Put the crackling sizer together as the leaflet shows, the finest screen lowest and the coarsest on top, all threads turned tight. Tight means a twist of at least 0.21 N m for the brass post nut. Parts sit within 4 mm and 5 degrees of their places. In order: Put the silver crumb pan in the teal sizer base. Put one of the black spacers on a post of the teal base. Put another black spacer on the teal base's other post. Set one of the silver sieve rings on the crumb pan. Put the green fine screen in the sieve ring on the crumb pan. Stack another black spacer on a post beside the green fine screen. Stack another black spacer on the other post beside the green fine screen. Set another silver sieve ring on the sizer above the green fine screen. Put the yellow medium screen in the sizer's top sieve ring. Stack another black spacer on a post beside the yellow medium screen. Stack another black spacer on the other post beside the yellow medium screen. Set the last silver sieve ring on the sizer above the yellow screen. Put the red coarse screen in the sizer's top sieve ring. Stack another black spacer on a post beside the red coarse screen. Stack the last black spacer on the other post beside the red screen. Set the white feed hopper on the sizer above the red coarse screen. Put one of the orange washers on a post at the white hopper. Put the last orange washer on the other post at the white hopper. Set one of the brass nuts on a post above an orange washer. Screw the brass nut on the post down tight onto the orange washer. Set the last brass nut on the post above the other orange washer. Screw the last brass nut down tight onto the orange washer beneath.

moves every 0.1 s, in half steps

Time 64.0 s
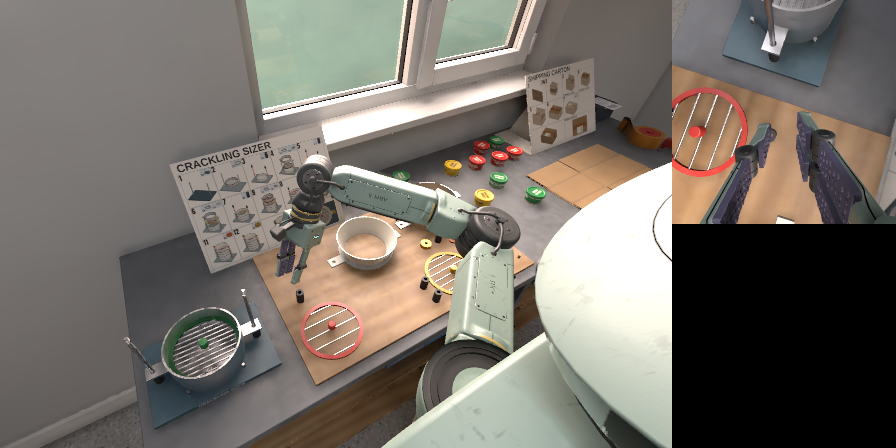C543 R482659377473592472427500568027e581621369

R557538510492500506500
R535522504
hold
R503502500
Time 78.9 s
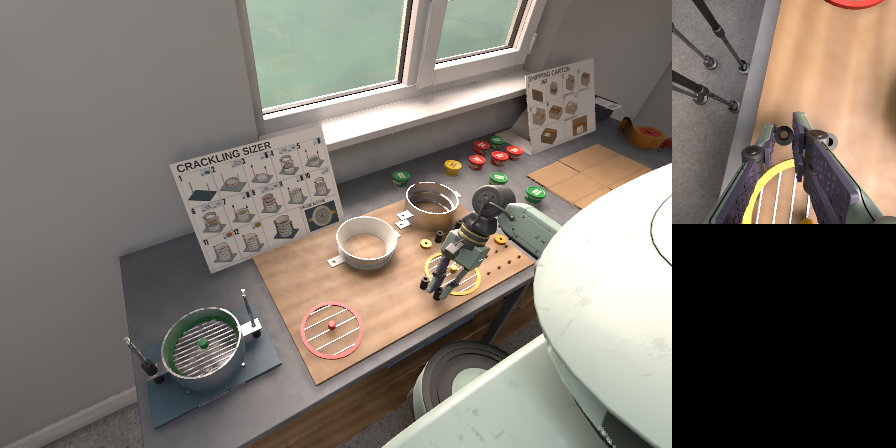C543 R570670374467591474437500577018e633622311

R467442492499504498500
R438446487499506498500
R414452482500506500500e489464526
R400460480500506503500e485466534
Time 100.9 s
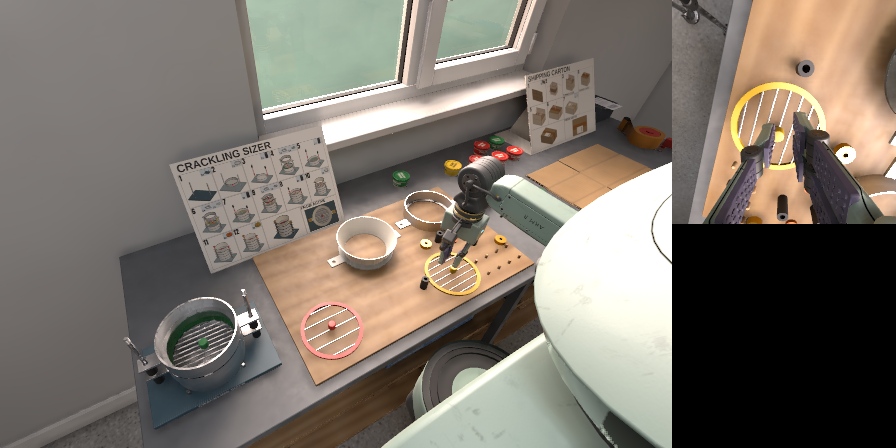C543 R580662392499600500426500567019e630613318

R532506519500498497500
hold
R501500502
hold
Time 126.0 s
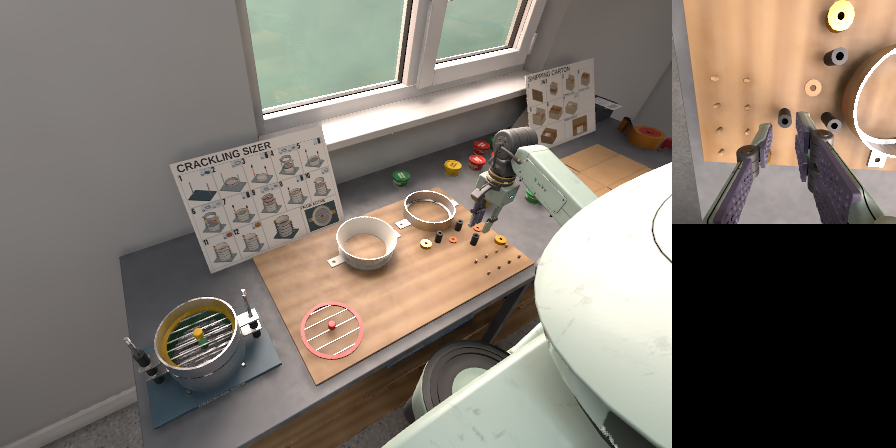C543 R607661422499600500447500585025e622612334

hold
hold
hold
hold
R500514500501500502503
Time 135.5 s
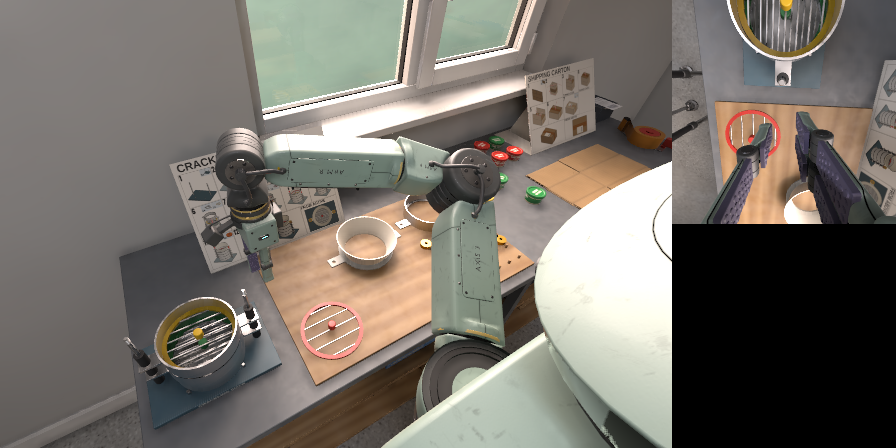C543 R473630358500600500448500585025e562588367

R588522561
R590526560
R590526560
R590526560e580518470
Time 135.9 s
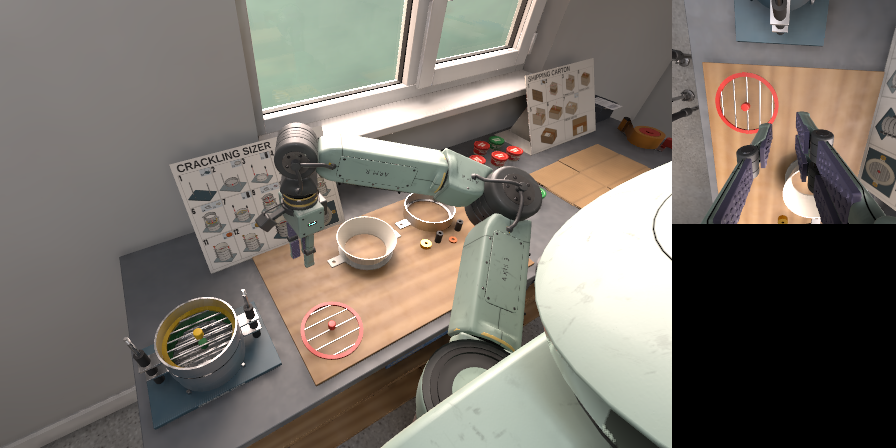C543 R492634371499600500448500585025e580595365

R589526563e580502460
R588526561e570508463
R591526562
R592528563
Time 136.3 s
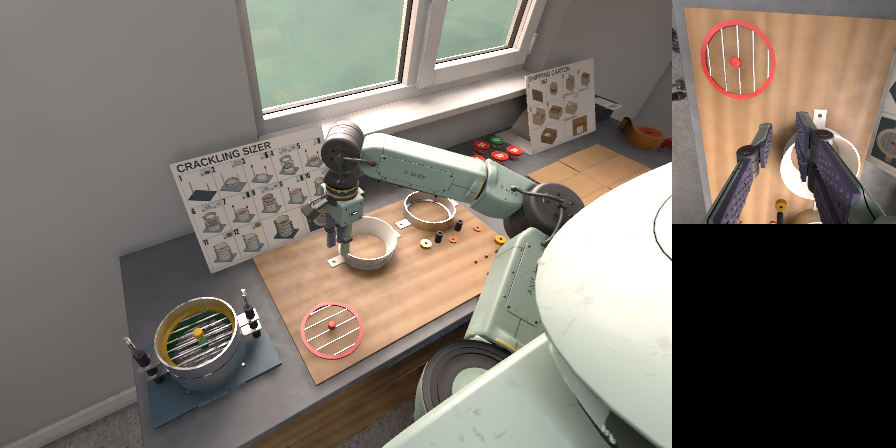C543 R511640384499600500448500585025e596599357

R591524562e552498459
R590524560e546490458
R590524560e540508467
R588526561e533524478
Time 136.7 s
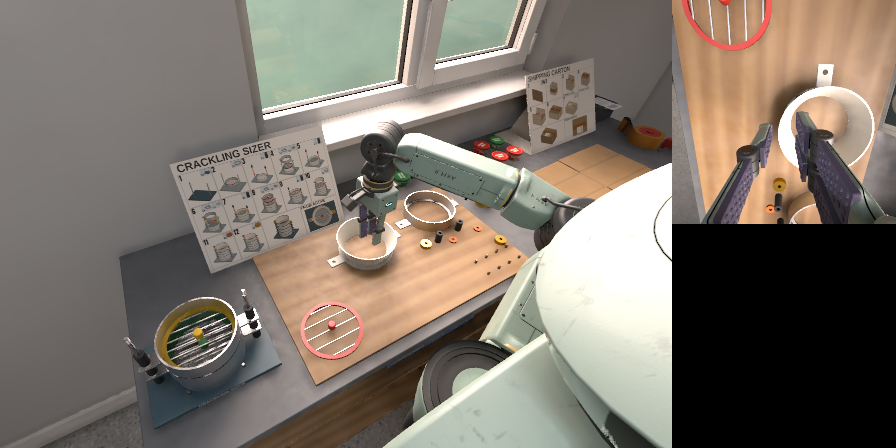C543 R530645397499600500448500585025e606600350

R591528565e530522477
R588526561e522520483
R590524560
R591524562
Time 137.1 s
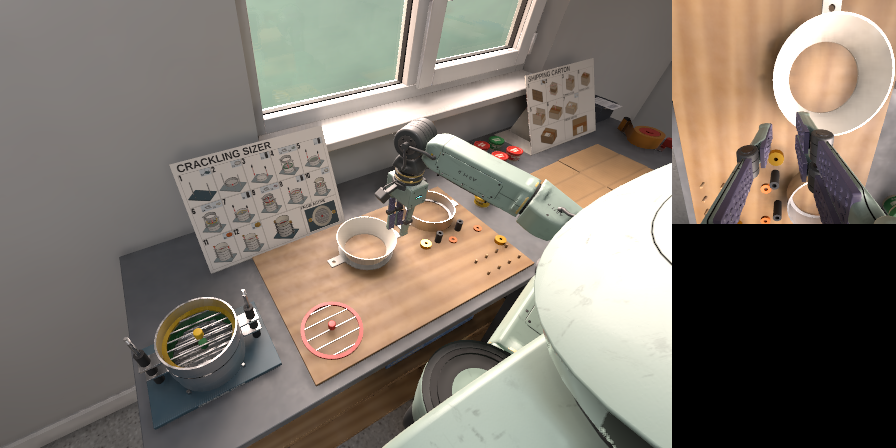C543 R549651410499600500448500585025e611605346

R588526561
R589528563
R588526561
R589524563
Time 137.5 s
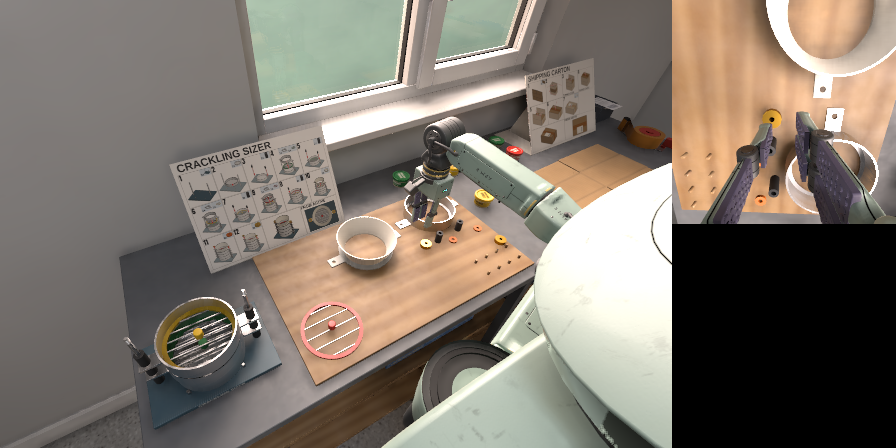C543 R566656422499600500448500585025e612609345

R588524561
R584524559
R570522550
R549516539
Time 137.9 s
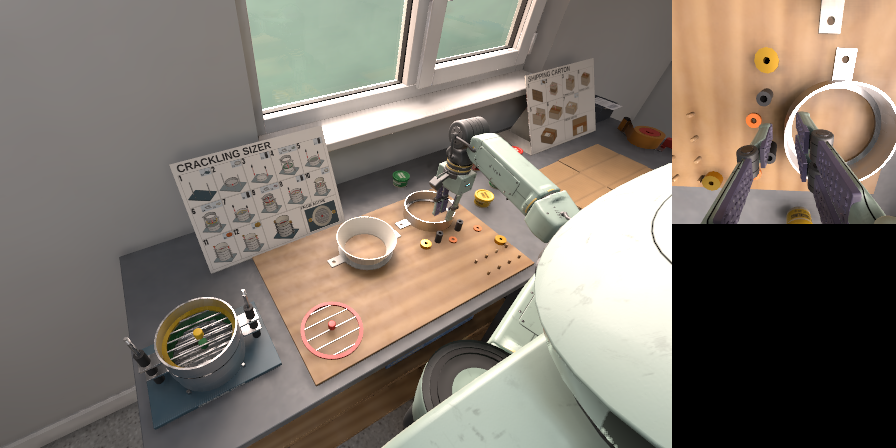C543 R586661435499600499448500585025e610612349

R528510524
R510504510
hold
hold
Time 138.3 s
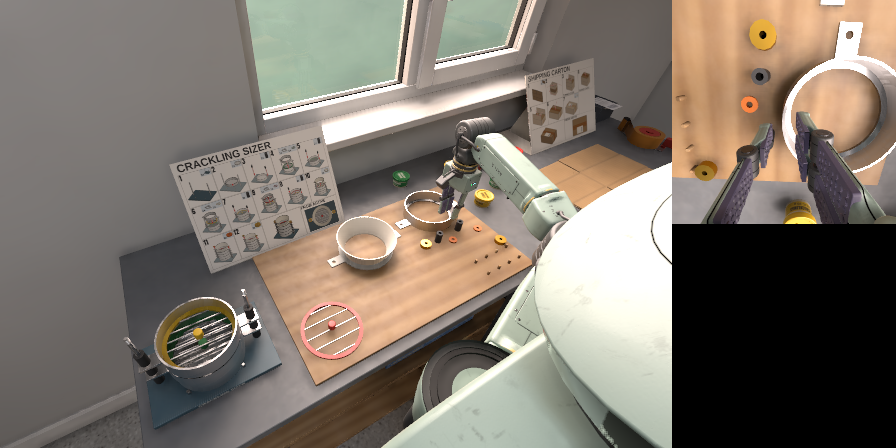C543 R590663438500600500448500585025e609613350

hold
R498516501
R498532501
R498546501
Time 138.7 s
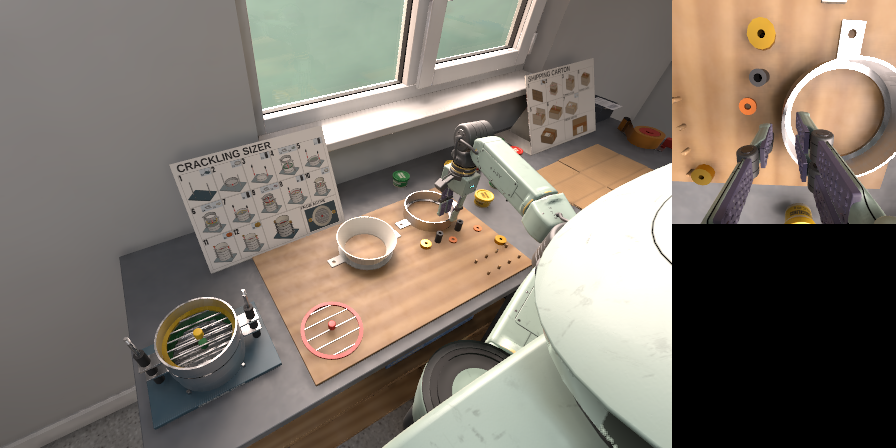C543 R589665438500600500448500585025e609614350

R501548502
R500546500
R500536500
R500520500
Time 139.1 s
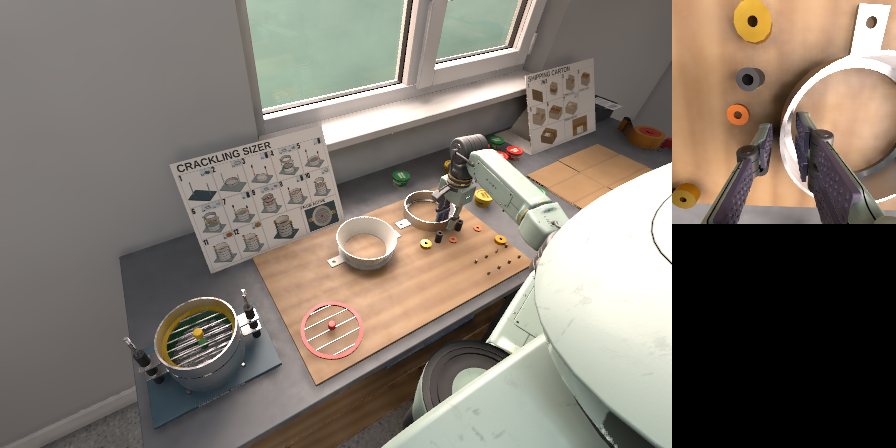C543 R589675438500600500448500585025e610619350

R500508500
hold
hold
R500500500500502500475
hold
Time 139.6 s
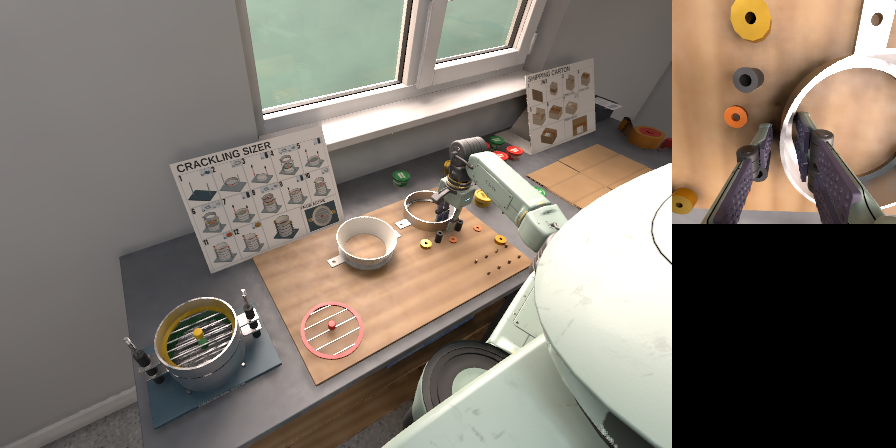C543 R589676438500600500448500586025e610619350

hold
hold
hold
hold
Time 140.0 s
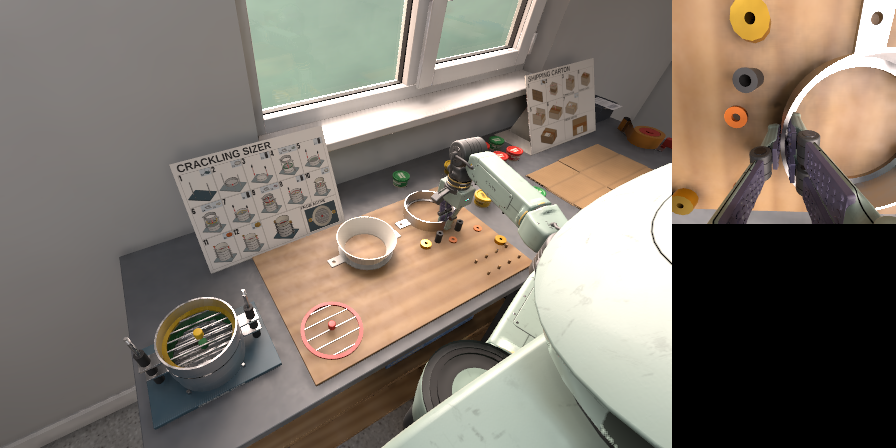C543 R590676438500600500449500586006e610619350

hold
hold
hold
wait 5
R500490500
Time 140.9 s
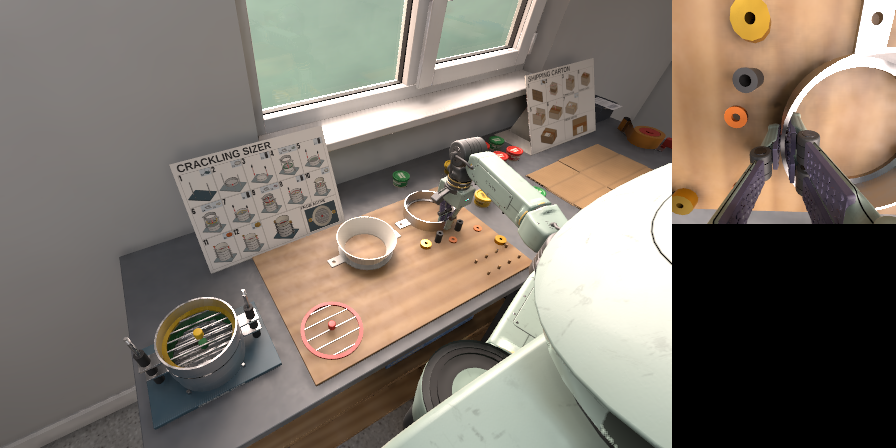C543 R590676438500600500448500586006e610619350

R500472500
R494450495
R481432484
R463426470
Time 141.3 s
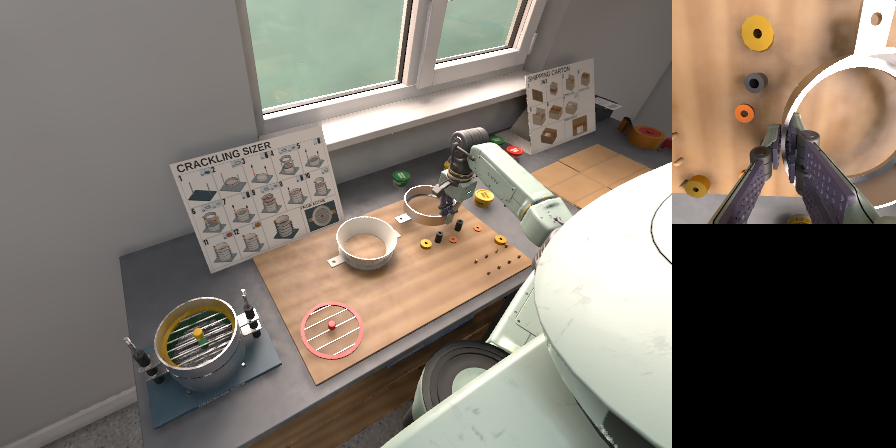C543 R588668437500600500449500586006e610615349

R444428455
R430438443
R421452434
R415464429498498501500
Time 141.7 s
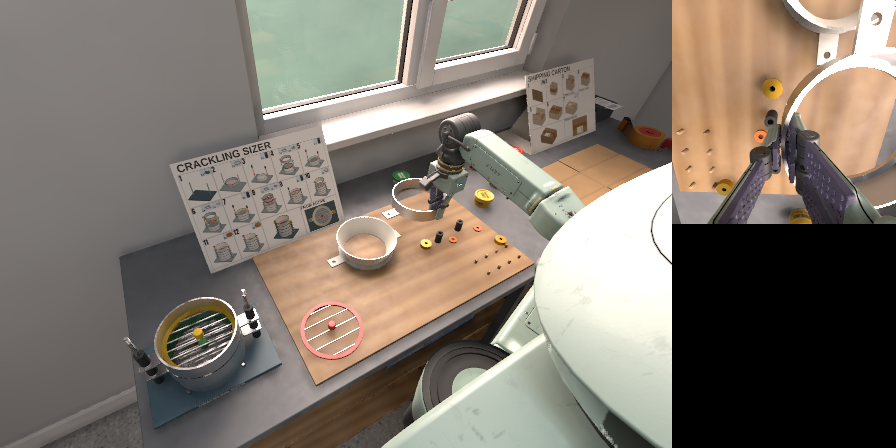C543 R574655426501600501448500586006e613608345

R413470427
R411470427
R411472427
R411472427
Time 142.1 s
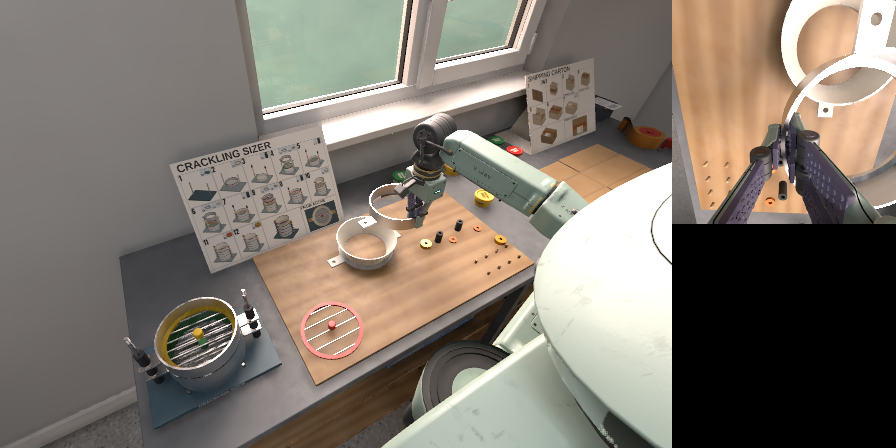C543 R556649411501600500448500585006e613603343

R411470427e490488507
R411470427e486484511
R409470428
R408470427
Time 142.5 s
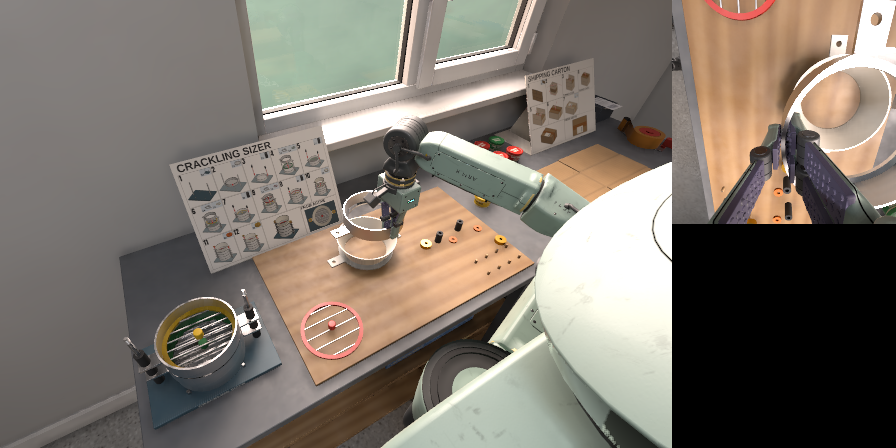C543 R538643395501600500448501585006e610599345

R412472429
R412472429
R411470427
R411470427
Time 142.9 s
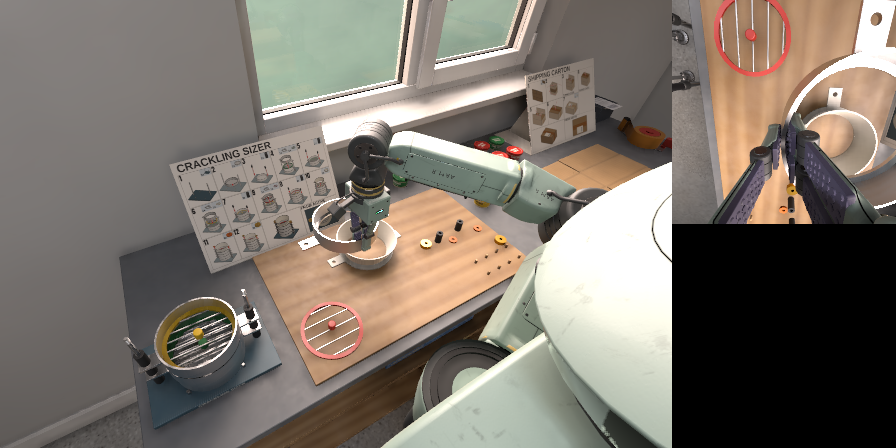C543 R519637380501600500448501585006e602592349

R411470427
R409470428
R409470428e430486540
R413472430e424490539
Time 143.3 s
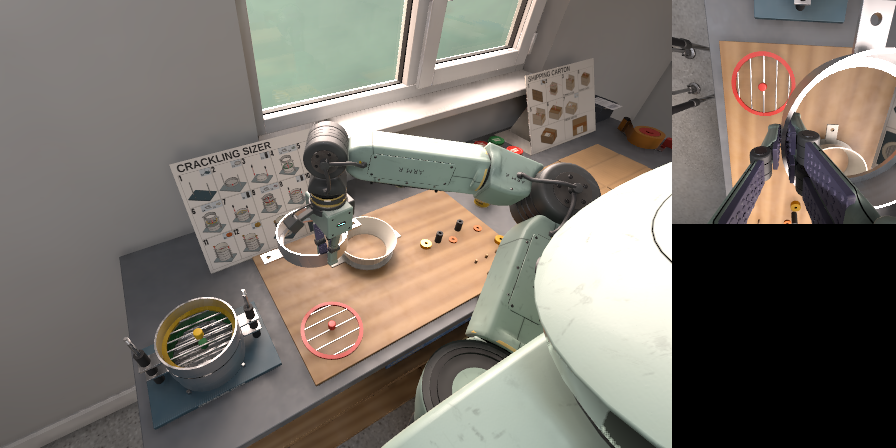C543 R503632367501600500448501585006e589585356

R412472429e416494541
R411472427e408492537
R412476429e404488529
R412482429e398494527
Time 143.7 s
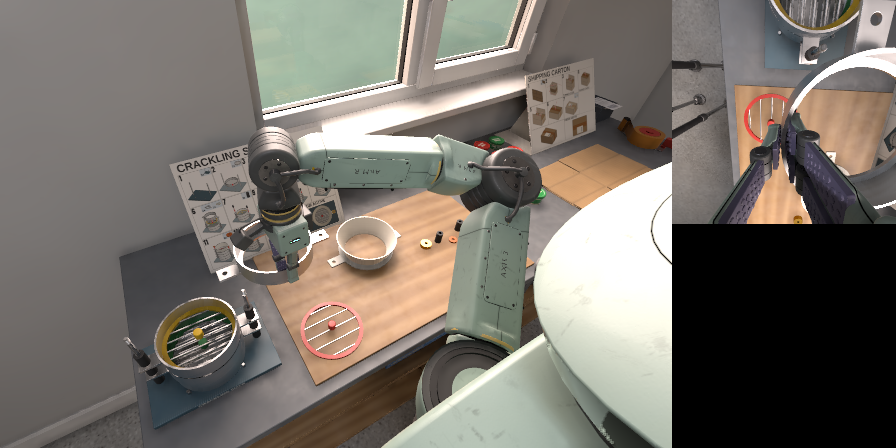C543 R483626350501600500448501585006e569583363

R409490425e393492520
R411496427e389502515
R411500427e387506509
R411506427e388506501
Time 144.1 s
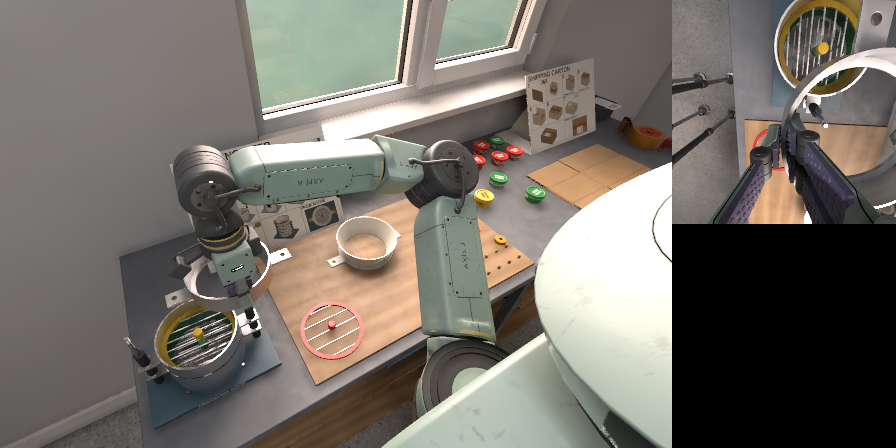C543 R464625334501600500448501585006e545583366

R414514432e389518498
R431518444e410522497
R449520458
R473514478
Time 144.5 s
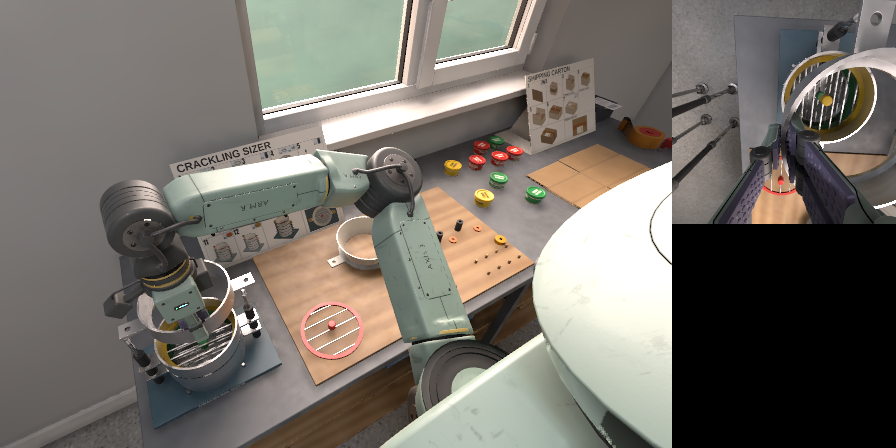C543 R449628322501600500448501585006e526586365

R488508491
hold
R501498502501500502500
hold
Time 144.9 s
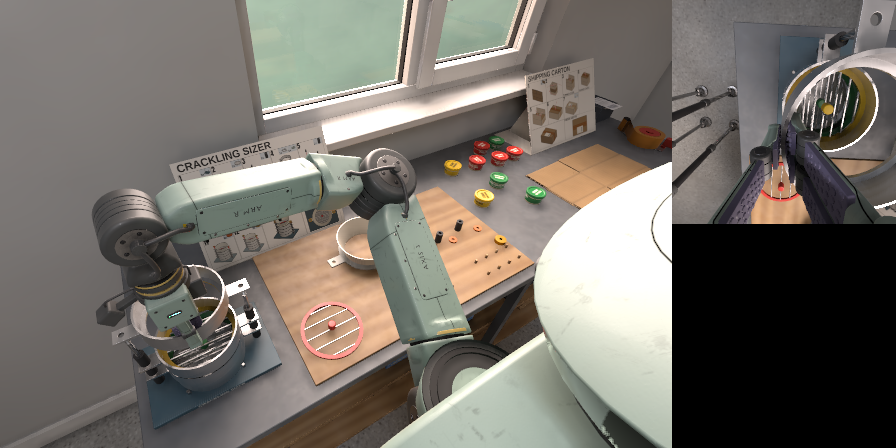C543 R447630321500600499448501585006e524586365

R503498500504500502500
R502500499505500504500
R502504499505500504500
R502510499
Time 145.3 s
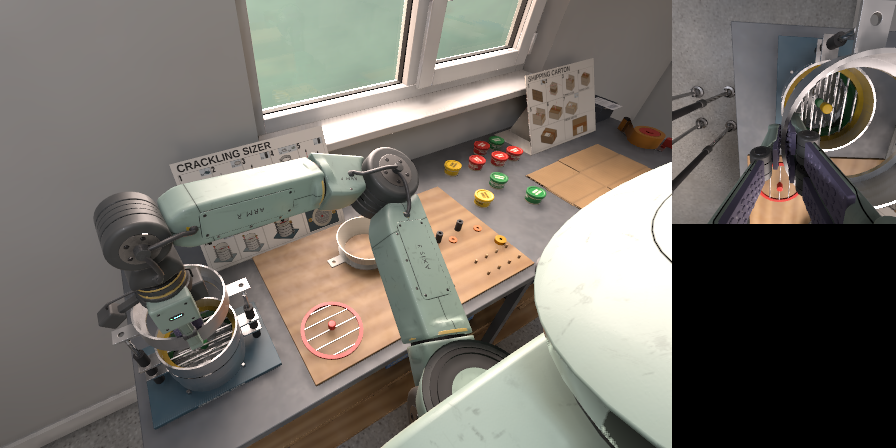C543 R448630321499600502448498585006e525585365

R500524500
R500536500
R500548500
R501560502
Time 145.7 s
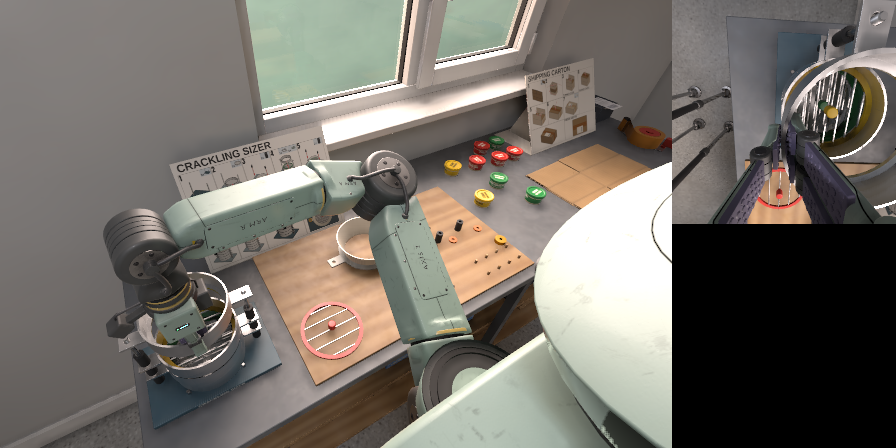C543 R448636321499600502448498585006e525588366

R500558500
R500542500
R500522500
R500508500
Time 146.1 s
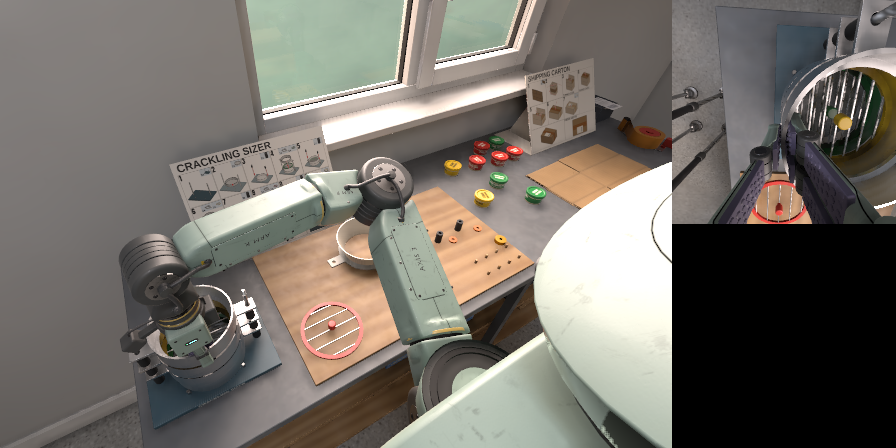C543 R448647321499600502448498585006e525592368

hold
R500498500
hold
R500500500500500500513
hold
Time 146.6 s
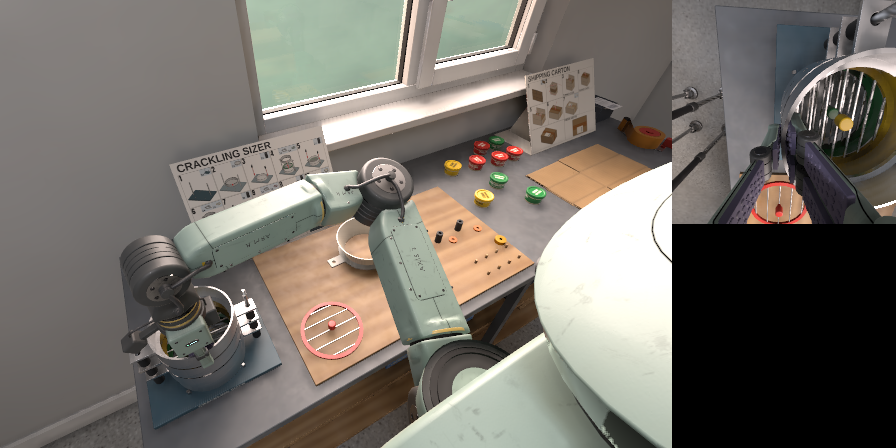C543 R448647321499600502448498585007e525592368

hold
hold
hold
hold
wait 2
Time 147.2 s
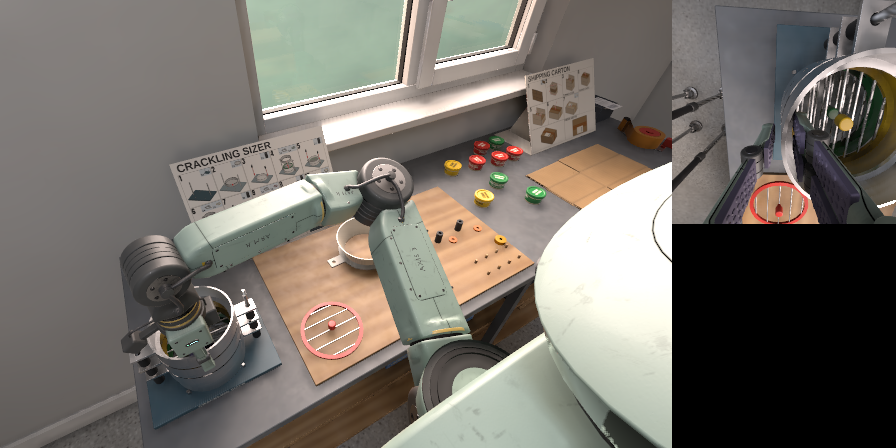C543 R448647321499600502448498585019e525592368

R500490500
R502472499
R507452502
R516438508
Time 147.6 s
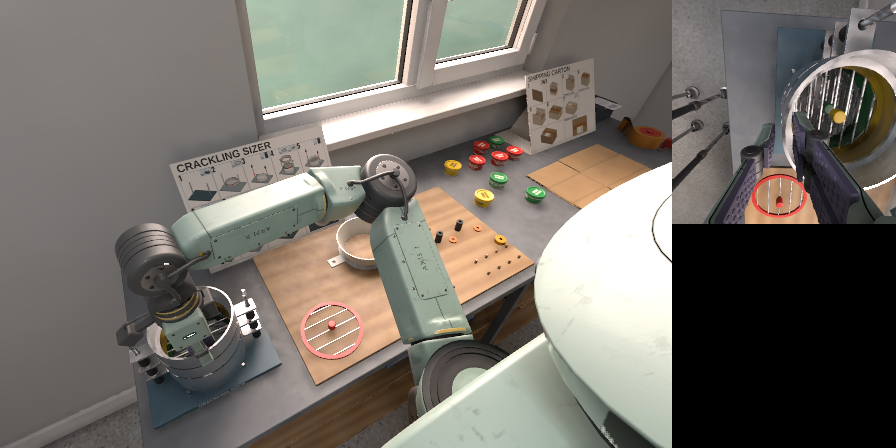C543 R449640321499600502448498585019e526590367

R536440521
R560456533
R578480544
R589502553499500498500
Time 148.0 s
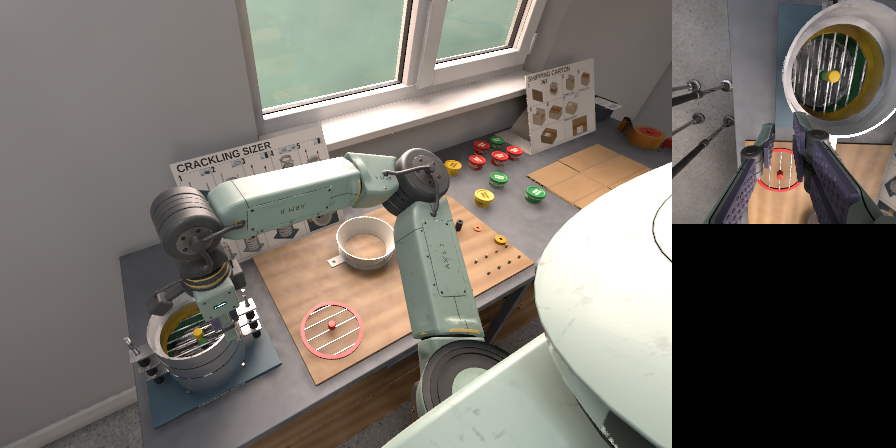C543 R462632329498600502448497585019e539588368

R589526553
R589544553
R586556548
R581562545498500497500e601542495
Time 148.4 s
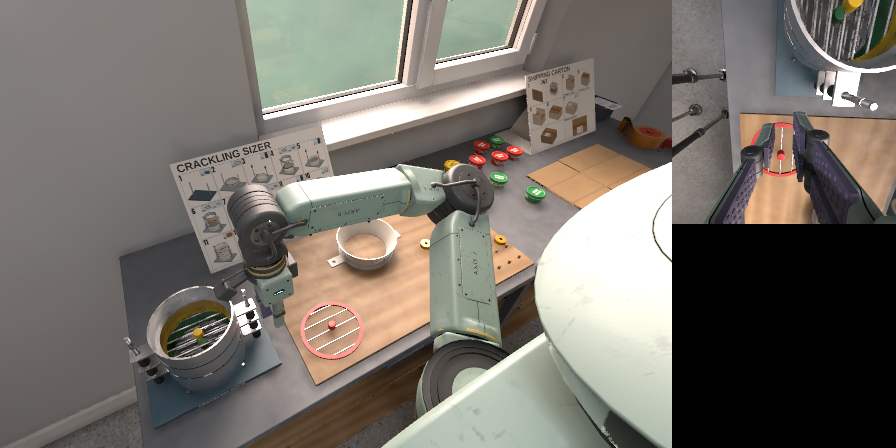C543 R480642339498600501448498585019e561597371

R578566544e601526482
R576566545e600532477
R575566544
R571564542
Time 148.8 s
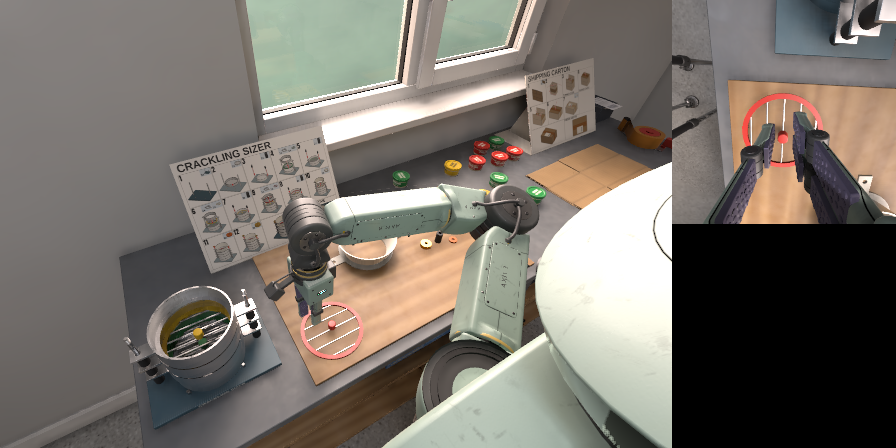C543 R496656349499600500448499585019e582606367

R561552535500500497500
R545538524
R525522514
R510510507
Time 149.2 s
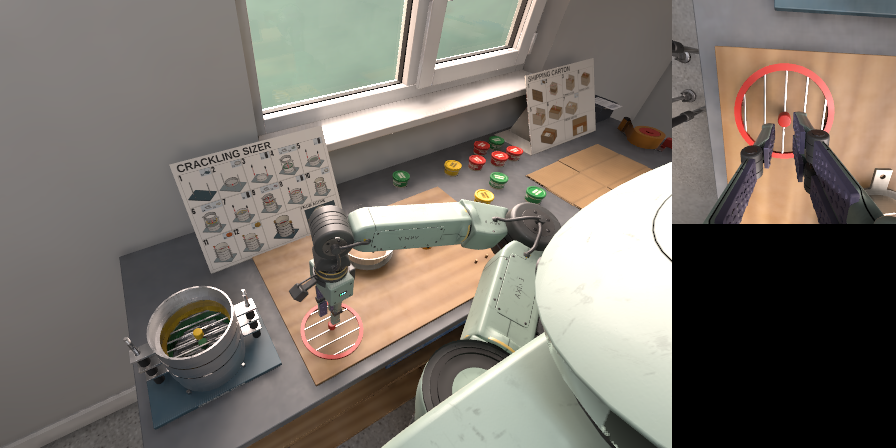C543 R504663353500600500448500585019e593612362

R502502503500500500500
R500500500
hold
R499506498500500500515
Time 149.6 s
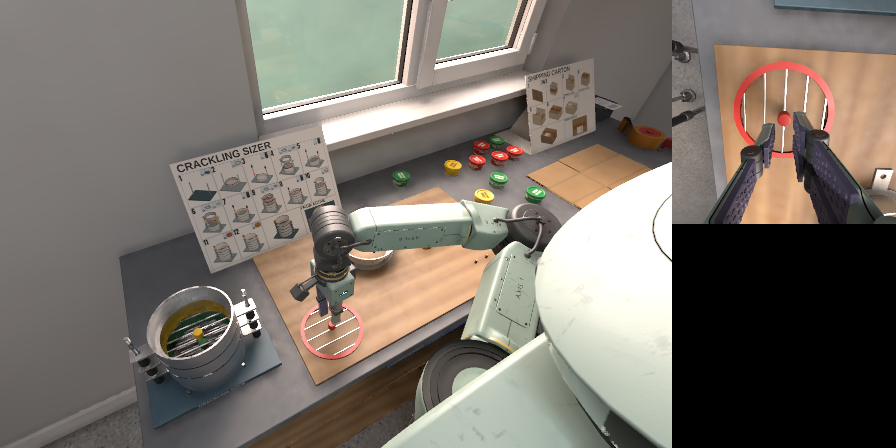C543 R504663353500600500448500585019e594613362

R500520500
R500534500
R500542500
R500542500
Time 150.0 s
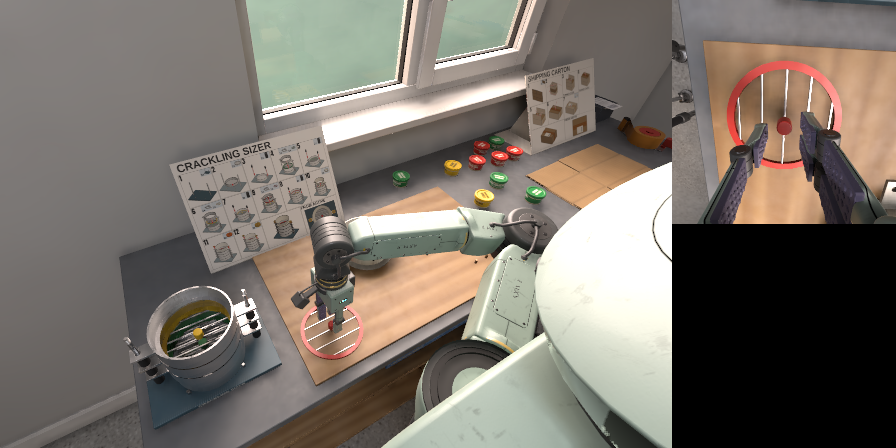C543 R504671353500600500448500585034e594616362

R500536500
R500524500
R500512500500500500500
hold
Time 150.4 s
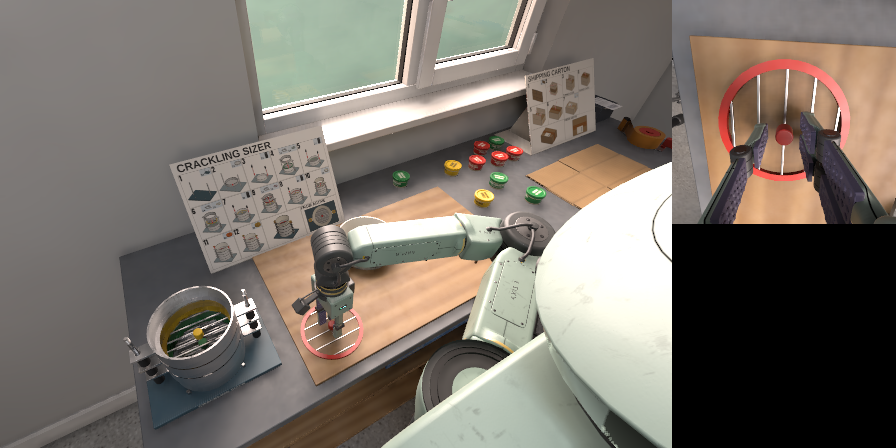C543 R504675353500600500448500585034e594618362

hold
hold
R500500500500500500474
hold
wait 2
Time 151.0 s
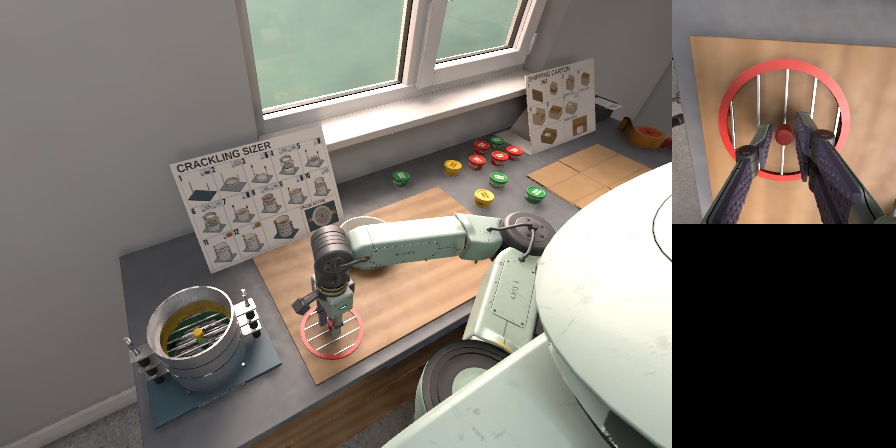C543 R504675353500600500448500585022e594618362

hold
hold
hold
hold
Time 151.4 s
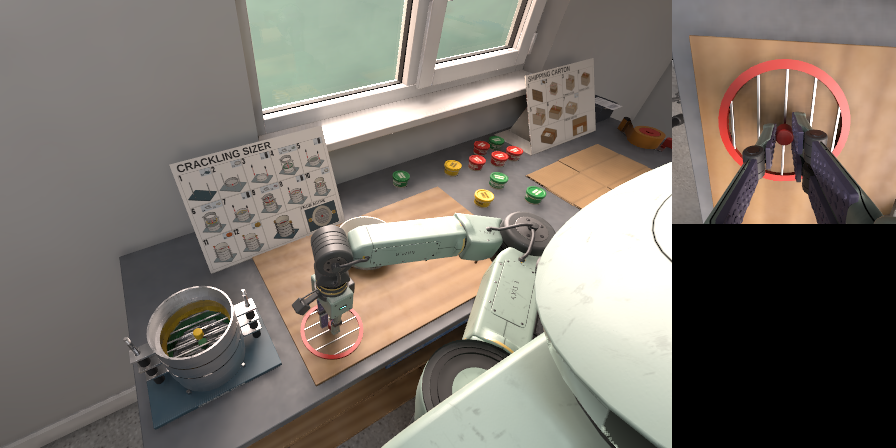C543 R504675353500600500448500585016e594618362

hold
hold
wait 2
R500488500
R500470500
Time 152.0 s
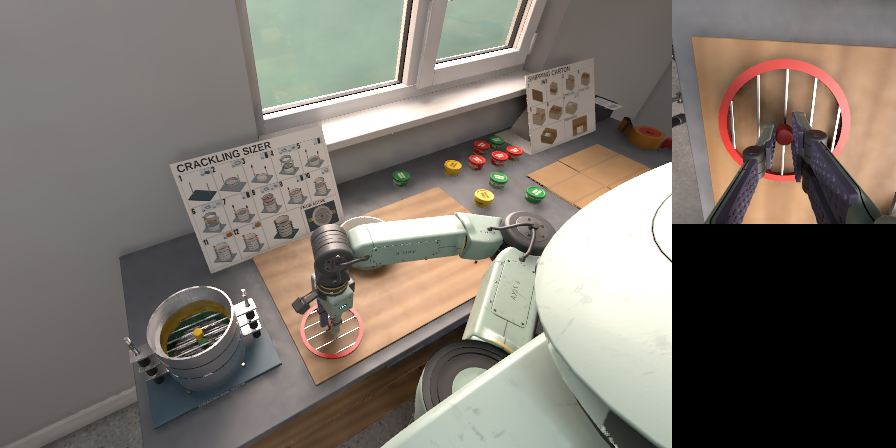C543 R504673353500600500448500585016e594618362

R493448498
R481430494
R470412493
R463400490
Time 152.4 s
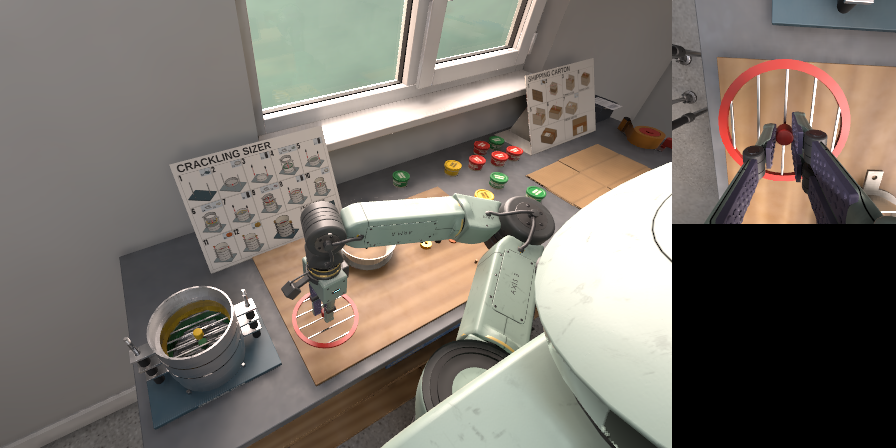C543 R500657352500600500448500585016e590610364

R461396492
R458392491
R454396489
R448400487
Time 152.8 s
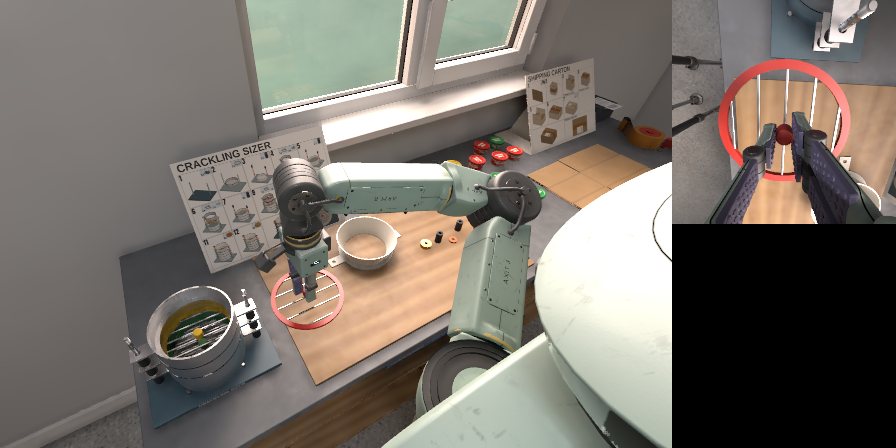C543 R492638350500600500448500585016e579597366

R434412485
R418428481
R405450476
R395472473
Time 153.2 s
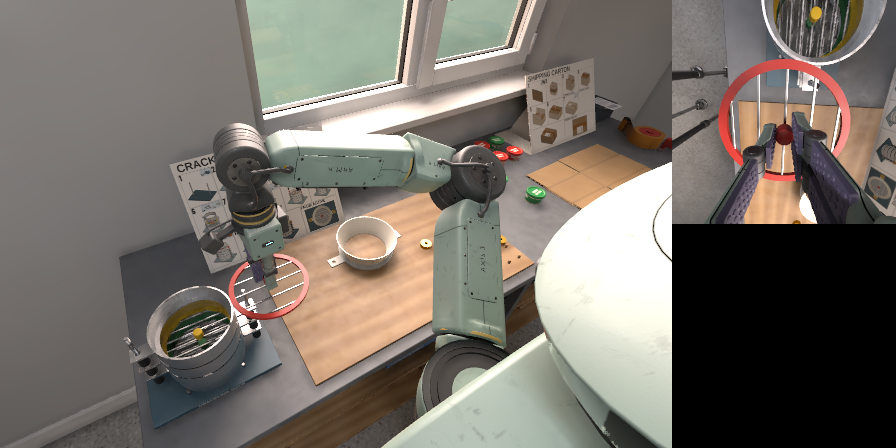C543 R473621345501600500448501585016e560585366

R391488474
R389500475
R390508473
R394516475e391516494
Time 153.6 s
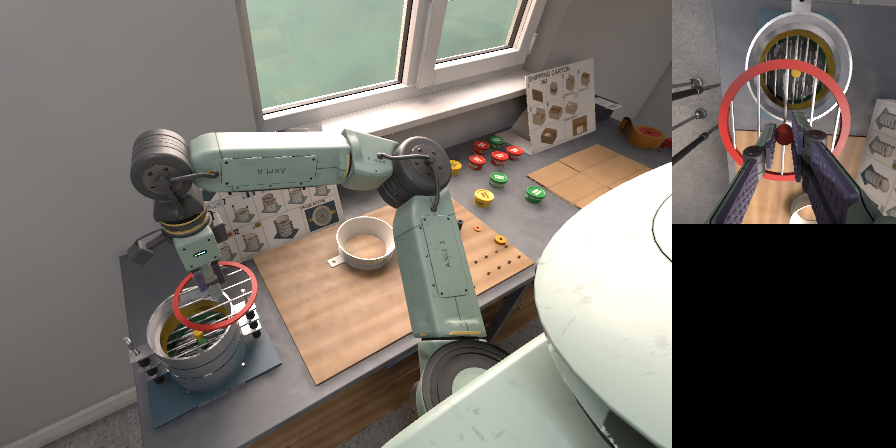C543 R450621340501600500448501585016e537580364

R410518480e406536501
R438520487e434530499
R464514492
R486508498
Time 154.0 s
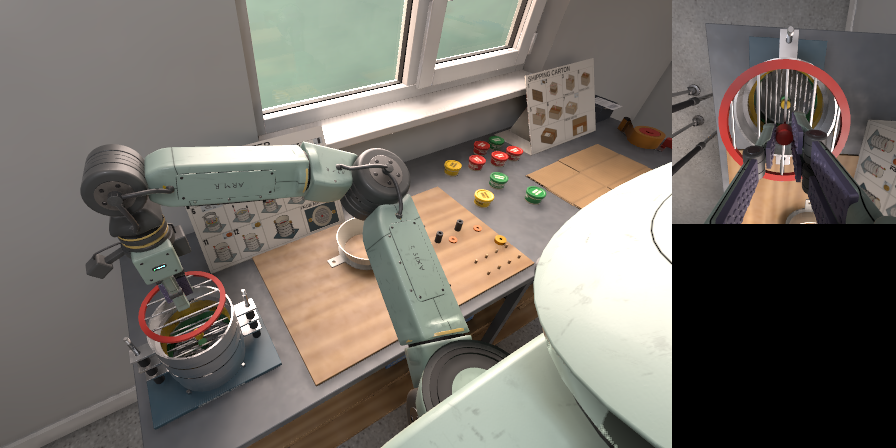C543 R438624337500600500448500585016e521585364

hold
hold
R500500500
R500510500
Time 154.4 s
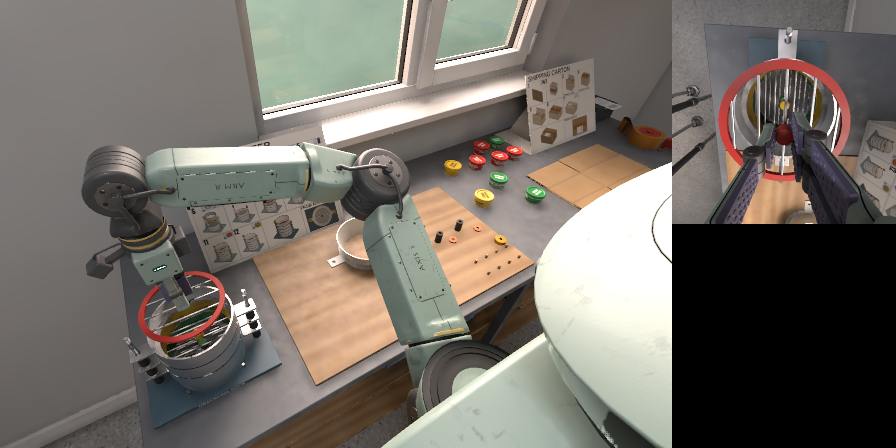C543 R438625337500600500448500585016e521585364

R500528500
R498542501500502500500
R498544501
R500538500
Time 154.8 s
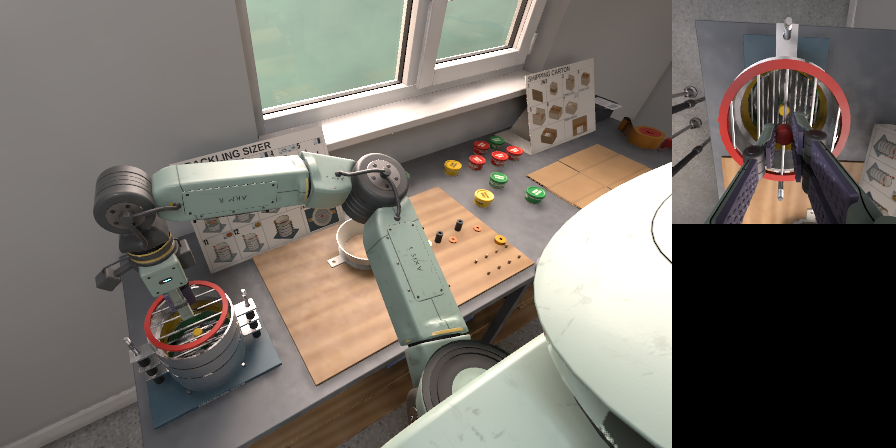C543 R438632337500600500448500586016e522588365

R500528500
R500528500
R500538500
R500544500
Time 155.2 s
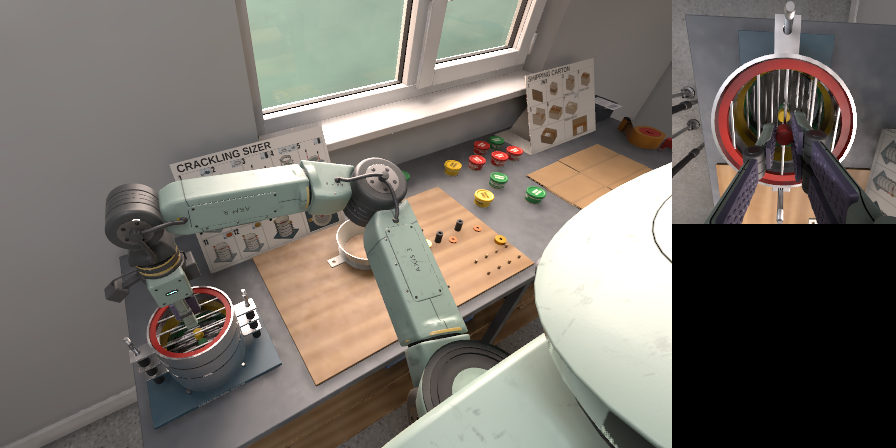C543 R438641337500600500448500586016e522592367

R500538500
R502526499
hold
R500502500
hold
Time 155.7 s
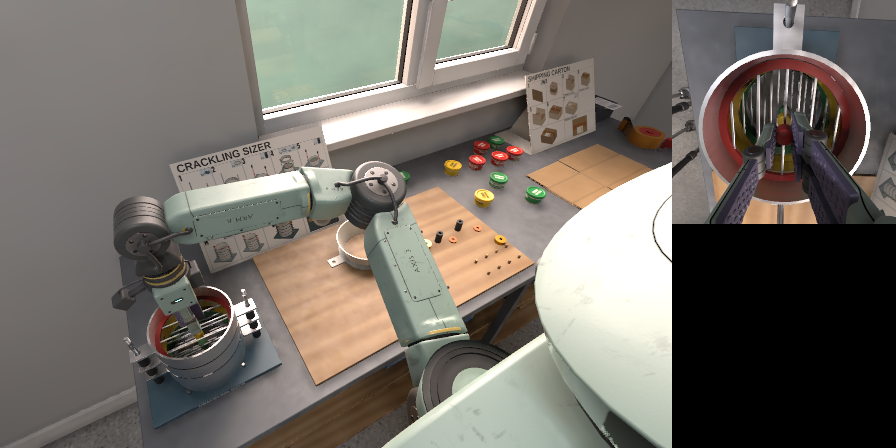C543 R438645337500600500448500586016e522594368

hold
R500502500502500499511
hold
hold
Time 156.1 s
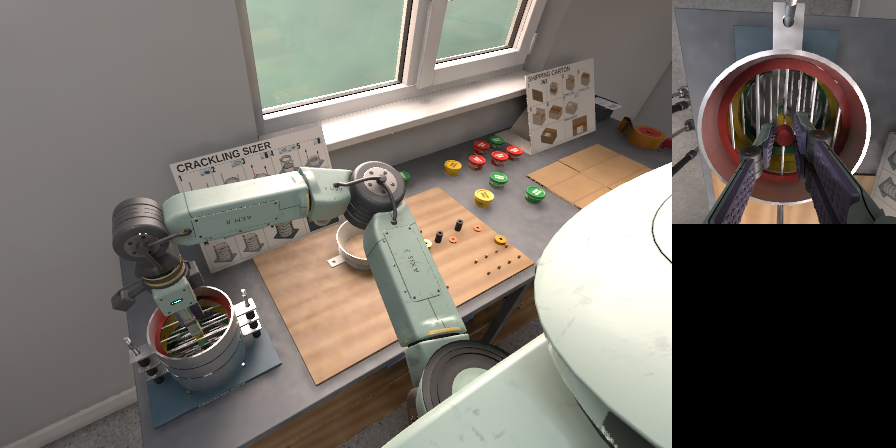C543 R438645337500600501448500586024e522594367

hold
hold
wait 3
R500490500
R500472500
